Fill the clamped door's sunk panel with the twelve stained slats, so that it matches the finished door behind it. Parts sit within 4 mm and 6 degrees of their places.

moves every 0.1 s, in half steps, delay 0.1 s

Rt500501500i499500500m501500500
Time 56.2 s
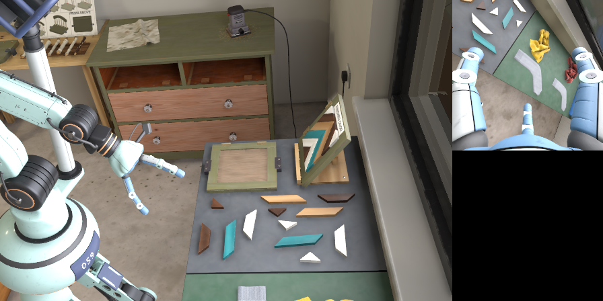C541 R437707466567573486505477403142t500418647i571541647m429541647e317625489

R504500499502502499500t500512500i490494500m510494500
R508498500506506498500
R516498500514514498500t500511499i491495499m509495499
R528496497524522498500t500507499i491495499m509495499
R540496496532532496500t500506500i490495500m510495500
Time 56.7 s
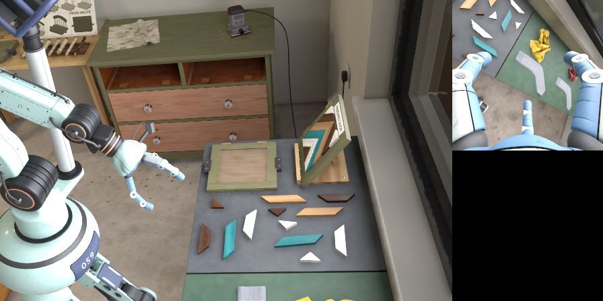C541 R440707466567573487497484401122t500431647i560534647m440534647e319624488

R550496495540540494500t500505500i490494500m510494500
R558496493544544495500t500506500i490494500m510494500
R560496493546546494500t500507500i496497500m504497500
R560500493546546494500t500508500i496498500m504498500
R558502491546544492500i499500500m501500500
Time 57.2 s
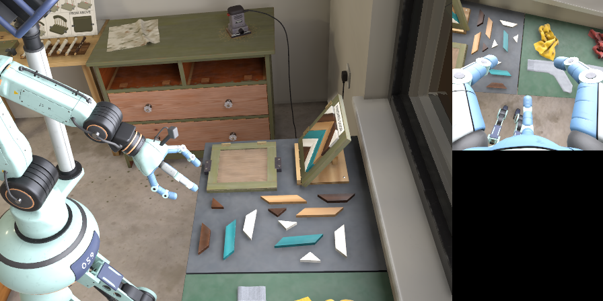C541 R454706465566574490460523411096t500441646i547527647m453527647e334622486

R558504491546544494500t500505501i486492499m514492499
R560504493546546494500t500502500i499499500m501499500
R560506493544546495500i497498500m503498500
R558508493544546495500t500501499i505503500m495503500
R558512491545544497500t500501500
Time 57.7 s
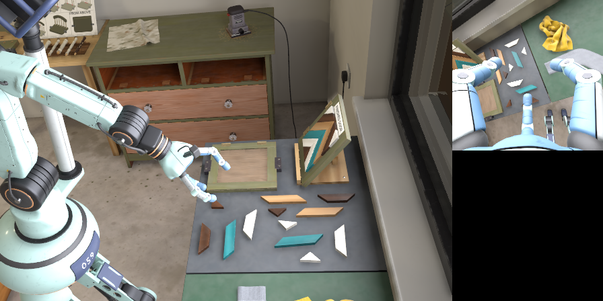C541 R471707462566574494432557453084t500446647i542524647m458524647e350623483

R558512491545542497500i503502500m497502500
R549512491538538496500
R535510493528528497500
R522506496518518497500
R512502499510510497500
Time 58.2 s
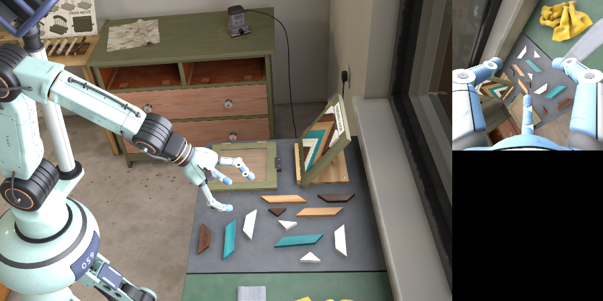C541 R483710460567574497426567499088t500447647i545526647m455526647e364625480

R504502501504506499500
hold
R500500500
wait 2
B501501500
B502505500
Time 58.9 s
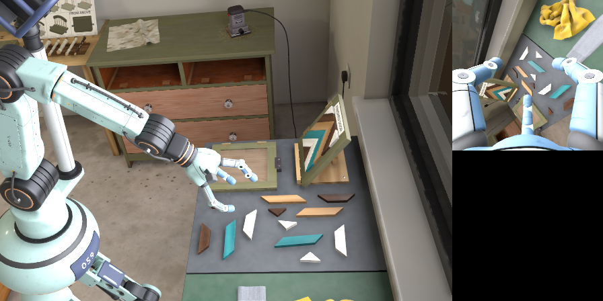C541 R484710460567574497426567504088t500447647i545526647m455526647e366626479

B504509500
B506514500
B508518500
B509522501
B511526501
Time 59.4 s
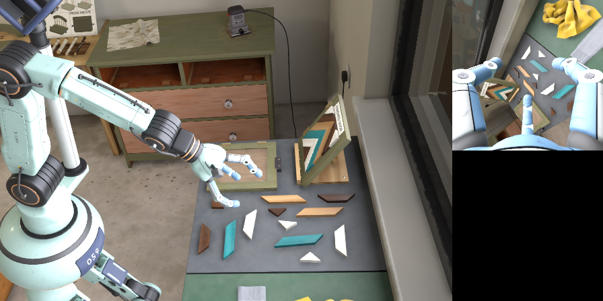C541 R488710464567574497426568504088t500447647i545526647m455526647e370626484

B513529500
B514532500
B515534501
B515536501
B516537500
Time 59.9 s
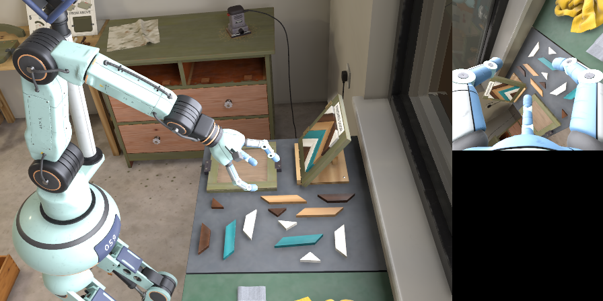C541 R500710478567574497426568504088t500447647i545526647m455526647e382626497

B516537500
B516538501
B516537501
B516536500
B515534500
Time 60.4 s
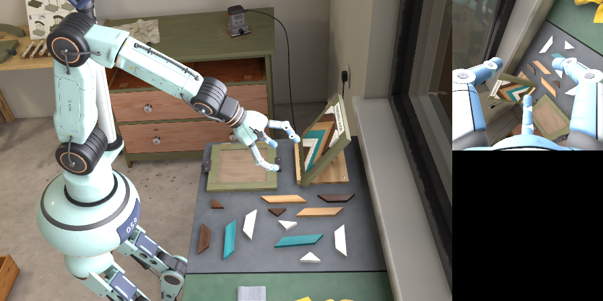C541 R515710495567574497426567504088t500447647i545526647m455526647e397626513

B513531501
B512528501
B511525500
B510522500
B508518500
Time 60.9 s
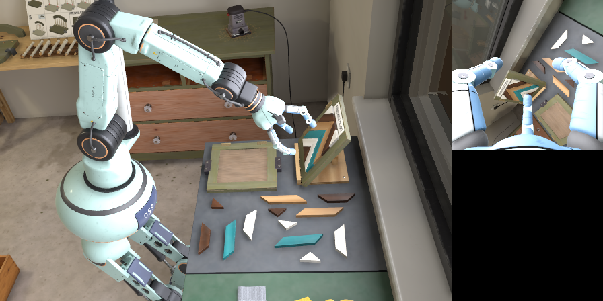C541 R527710508567574497426567503088t500447647i545526647m455526647e409626527

B506513500
B504509500
hold
hold
hold
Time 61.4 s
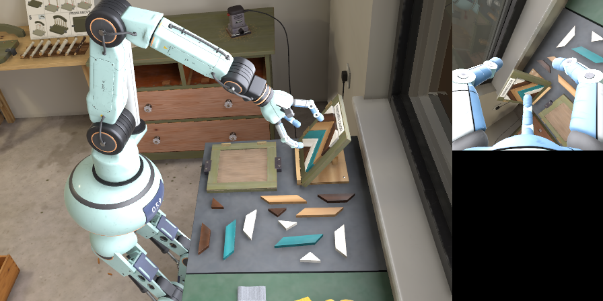C541 R532710513567574497426567503088t500447647i545526647m455526647e414626532

hold
hold
hold
R500504500
R500512500e500512500
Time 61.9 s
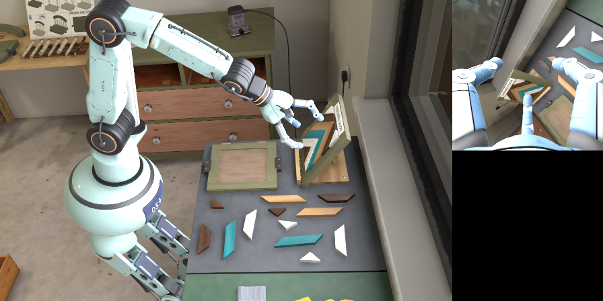C541 R532710513567574497426567503088t500447647i545526647m455526647e413626532

R500524500e498524501
R498532501e498536501
R498536501e498540501
R500546500e502544499
R502550499e504544499
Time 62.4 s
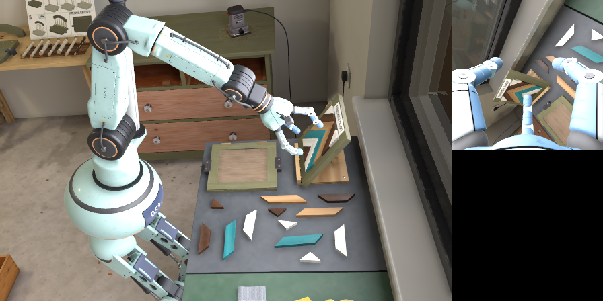C541 R532718513567574497426567503088t500447647i545526647m455526647e414633532

R500550500e504542499
R500540500e500540500
R500540500e502540499
R500540500e502540499
R502542499e502540499
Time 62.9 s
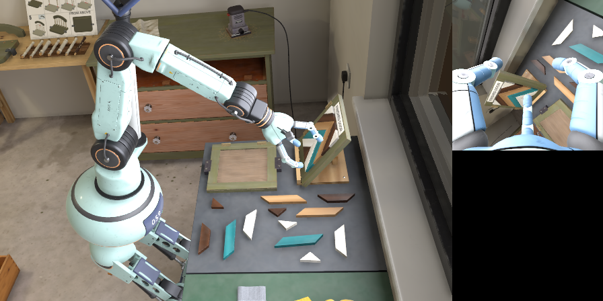C541 R532730513567574497426567503088t500447647i545526647m455526647e414644532

R502540499e502540499
R500540500e502540499
R500540500e502540499
R500544500e502542499
R502542499e501542498
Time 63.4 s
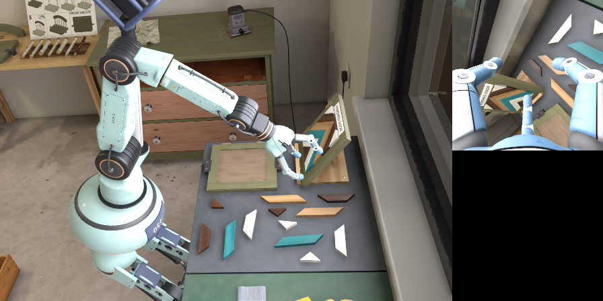C541 R532741513567574497426567503088t500447647i545526647m455526647e415655531

R502540499e501542498
R500542500e499542498
R500542500e499544498
R500538500e498544499
R500540500e498544499
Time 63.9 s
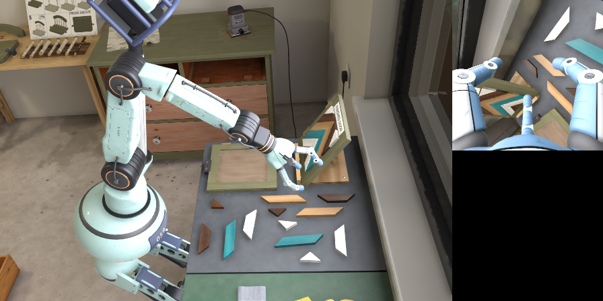C541 R532753513567574497426567503088t500447647i545526647m455526647e415666531

R500542500e499544498
R500540500e499542498
R500540500e499540498
R498536501e498538499
R498528501e494536500
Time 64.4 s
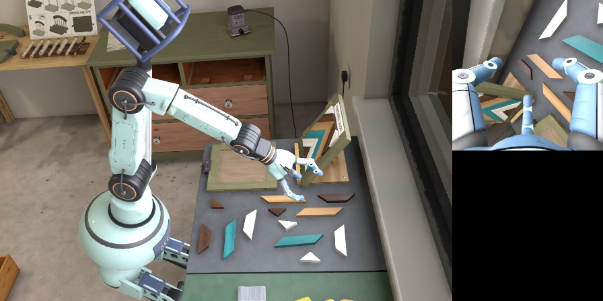C541 R532764513567574497426568503088t500447647i545526647m455526647e414678531

R498520501e494528500
hold
R500502500
hold
hold
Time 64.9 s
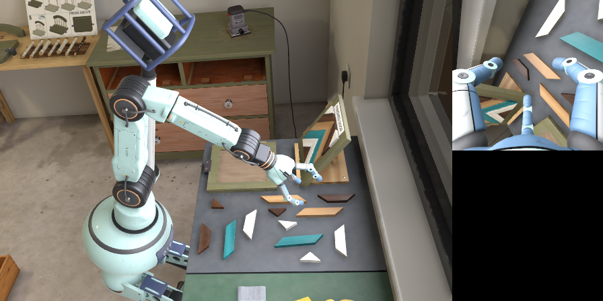C541 R532768513567574497426568503088t500447647i545526647m455526647e413684531

hold
Rt500501500i499499500m501499500
R499502496497496503500t500512500i490494500m510494500
R500504492491490506500
R501506487486482510500t500512500i490494500m510494500
R501510481479474514500t500512500i490494500m510494500
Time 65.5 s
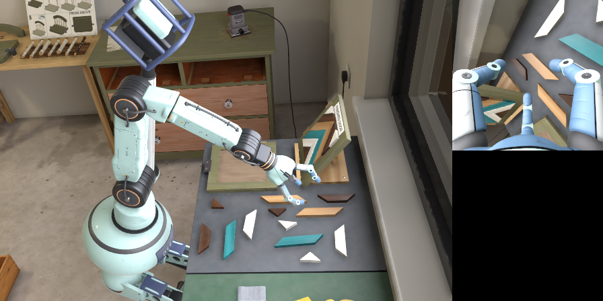C541 R532769512566575497425566499073t500456647i539522647m461522647e414684530

R501512471472462520500t500512500i490494500m510494500
R502516467467454523500t500513500i490494500m510494500
R501518465467450525500t500506500i490494500m510494500
R501518465469446525500t500506500i496497500m504498500
R501518465473444524500i496498500m504498500
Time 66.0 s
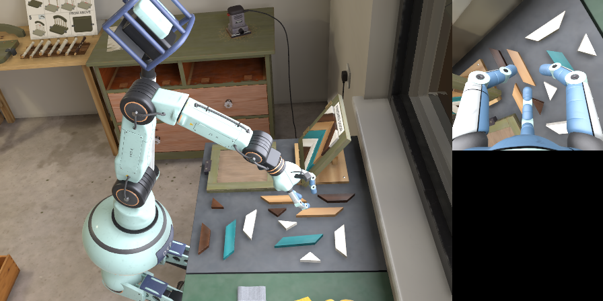C541 R532773505551586498423545456040t500473647i525514647m475514647e422686528

R501518465476444525500t500509497i491495496m509495496
R501518465476442525500t500501500i499500500m501499500
R501520465479442522500i500500501m500500501
R501522465481440522500i503502502
R503522464483440521500m499501501
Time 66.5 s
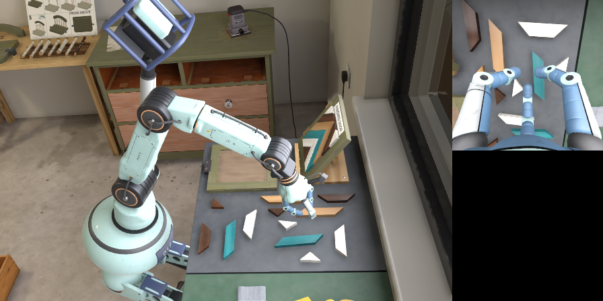C541 R531778495531595499452515413029t500478646i520511646m480511646e434692524

R503522462487438520500
R501522463489436520500
R501522463490434519500
R501524463492434517500
R501526463493434514500
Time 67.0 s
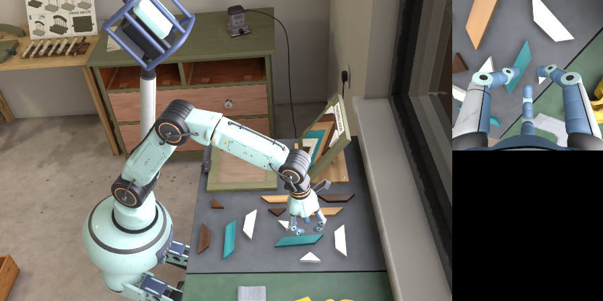C541 R531784485513599500509499400032t500476647i521512647m479512647e445700518

R501526463495434514500
R501528463497434511500
R501528465500436508500
R499524471499448504500
R499518480499462502500
